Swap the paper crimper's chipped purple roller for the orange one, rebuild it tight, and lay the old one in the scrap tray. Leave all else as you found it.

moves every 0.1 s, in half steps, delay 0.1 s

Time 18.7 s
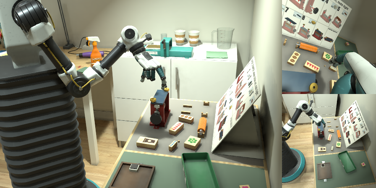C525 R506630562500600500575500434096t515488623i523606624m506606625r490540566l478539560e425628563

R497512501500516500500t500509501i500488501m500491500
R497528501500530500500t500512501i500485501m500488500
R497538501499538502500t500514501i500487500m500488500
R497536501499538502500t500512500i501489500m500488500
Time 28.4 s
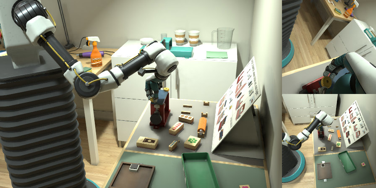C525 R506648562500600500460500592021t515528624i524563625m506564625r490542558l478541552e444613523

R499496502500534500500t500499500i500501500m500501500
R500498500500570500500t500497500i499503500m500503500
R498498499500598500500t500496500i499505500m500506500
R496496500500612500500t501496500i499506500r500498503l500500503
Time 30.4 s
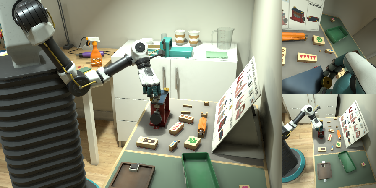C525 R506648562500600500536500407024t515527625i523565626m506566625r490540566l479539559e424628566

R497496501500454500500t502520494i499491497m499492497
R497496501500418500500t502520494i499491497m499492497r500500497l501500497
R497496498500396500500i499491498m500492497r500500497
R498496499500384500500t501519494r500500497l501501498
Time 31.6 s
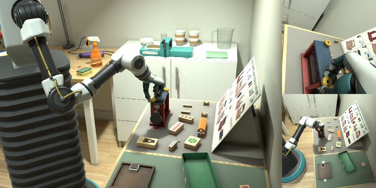C525 R506648562500600498573501568020t516529624i523564625m506565625r491541557l479541552e419623514

R502496501502392501500t499509498i500495499m500496499r499501499
R502496501502388501500t499511497m500495499r500502499
R502496501502388501500i499494499
R501496503502392501500m500495498
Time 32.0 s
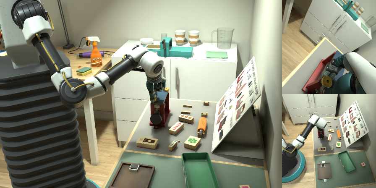C525 R506648562500600499505501600019t515530624i524564625m506565625r490542556l478542551e432615510

R501496503502418501500t499508498i499495499m500496499
R498496503502456501500t498506498i499496499m500497499
Rt498505499i500497499m500498500r500500501
Rt497504499i500498499m500499500r500499502l500499501
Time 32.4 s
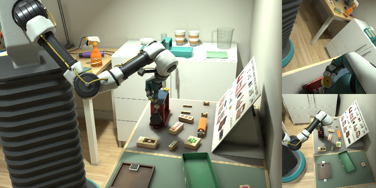C525 R506648562500600500460500592020t516529624i524563625m506564625r490543556l478542551e443614523

R499496502t498504499r500499503l501499502
R499496502500502500500t499503500i499499500r500500502l500499501
R499496502500514500500t500501500i500499500m500499500r500501499l500501500
R499496502498534499500t500499500i500501500m500501500l500501499
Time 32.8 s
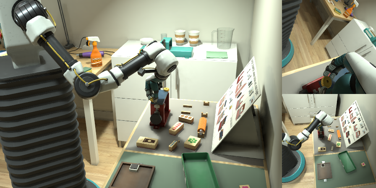C525 R506648562500600500461500592021t515528625i524564625m506565625r490542559l478541553e443613523

R499498502498570499500t500497500i500503500m500503500l500501499
R497498501500600500500t500495500i500505500m500505500r500500499
R496498500500612500500
R496496502501610498500t501498500i500503500r500499502l501499502
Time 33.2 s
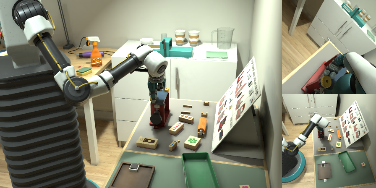C525 R506648562500600499514501599029t515524625i524568625m506568625r490543557l478542551e435614512

R498496503501606498500m500501500l500499502
R498496503501606498500r500498506l501498505
R500498504500608500500l500499504
R499500502498610499500r500500504l500500503
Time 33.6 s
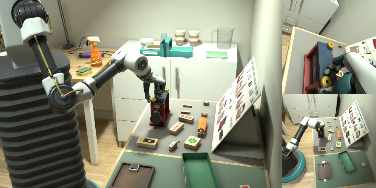C525 R506648562500600500577500563032t515523625i524570625m506570625r490541561l478540555e421620510

R499498502498610499500t499500500r500500502l500500502
R499498502498608499500r500500502
R499498502497610501500l500500501
R499498502496614502500r500500502l500500501
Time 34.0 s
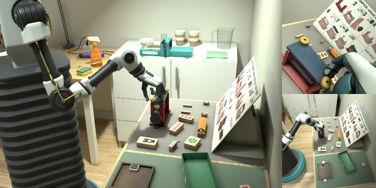C525 R506648562500600501600500492032t515523625i524570625m506570625r490541565l478540558e413632536

R499498502496618502500
R498498503497618501500
R498498503497610501500t500506500i500495500m500495500l501499501
R496496502497584501500
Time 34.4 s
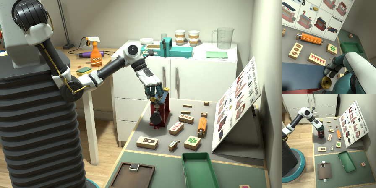C525 R506648562500600501563501422032t515523625i524570625m506570625r490541566l478540559e417631560

R497496501497552501500t500503500i500499500m500499500
R497496501499524502500t501508498i499497499m500497499r500500499l500500499
R497496501499496502500t502515495i499493498m500494497r500500497l500500497
R497498501500454500500t503522493i499490497m500490496l501500497
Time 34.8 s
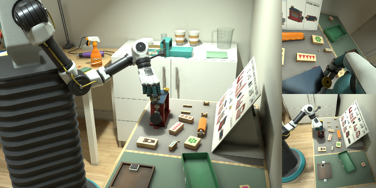C525 R506648562500600500535500406022t514528624i524565625m506565625r490541566l479539559e425628566

R497496501500418500500r500500497
R498496499500394500500i499492498r500500497l501501497
R498496499500384500500t501519494
R500496500501380498500t500518494i498493498m500493498r500500497l500500498
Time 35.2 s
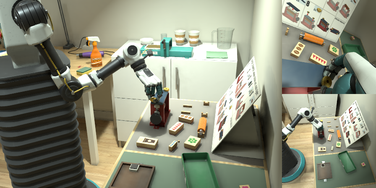C525 R506648562499600500581501442019t516530624i524563625m506563624r491540562l479539555e417631560

R500496500501384498500t500516495i498494498m500495498r499500497l500500498
R500496500501386498500t499513496i499496499m500496499l500500498
R499496502501388498500t499511497i500497499m500497499r500501497l500501498
R499496502500392500500t498510497m500498499r500501498
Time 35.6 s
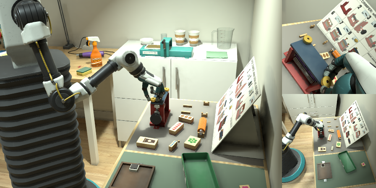C525 R506648562500600499598500519019t516530624i524563625m506564624r490540559l479540553e413632535

R499496502500392500500t498509497i499497499l500501499
R501496503502392501500t498508498r500501499l500501499
R501496503502392501500t499510497i499496499m500496499
R502496501502392501500t500515495i499493498m500493498r500501499
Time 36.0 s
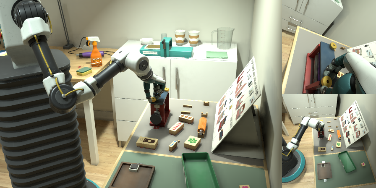C525 R506648562500600499558501581020t515530624i524564625m506565624r490542557l478541551e422620510

R500496500502390501500t500517495r499501499
R499496502502388501500i499492498m500493498
R501496503502392501500
R500496504502418501500t499514496i499493498
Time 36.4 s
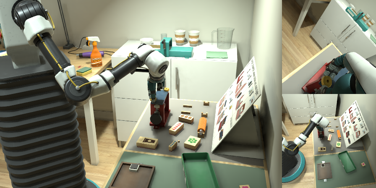C525 R506648562501600499487501599019t515530624i524564625m506564625r490542556l478541551e436614513

R498496503502456501500t499512496i499494498m500494498
Rt498510497i499496499m500496499
Rt498509498m500497499
Rt498509498i499497499
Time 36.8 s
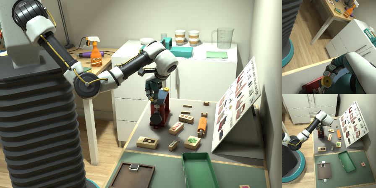C525 R506648562501600501460500592019t515530624i524564625m506564625r490542556l478541551e443613523

R498496503499502502500t499506498i499498499m500498499
R498496503499514502500t500502500i500499500m500499500
R499496502498534499500t500499500i500501500m500501500
R499496502498570499500t500498500i500503500m500503500
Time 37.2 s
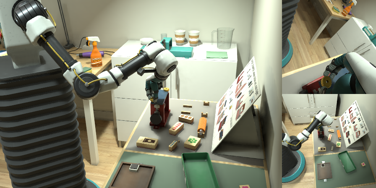C525 R506648562500600500466500594021t515528624i524564625m507564625r490542556l478541551e443614522

R497498501500598500500t500497500i500504500m500505500
R496498500500610500500
R496496500501610498500
R496496502501608498500t500499500i500501500m500501500r500498503l501498502
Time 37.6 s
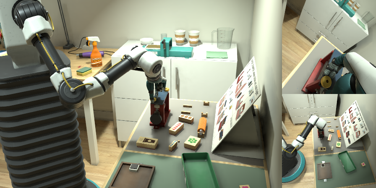C525 R506648562499600499532501595029t515525624i524568625m507569625r490542556l478541551e431615509

R498498503501608498500t500499500i500501500m500501500r500498506l500498505
R500498504498608499500t500499500i500501500r500498506l500499504
R501498503498608499500r500500503l500500502
R501498503498608499500i500501500r500500502l501500502
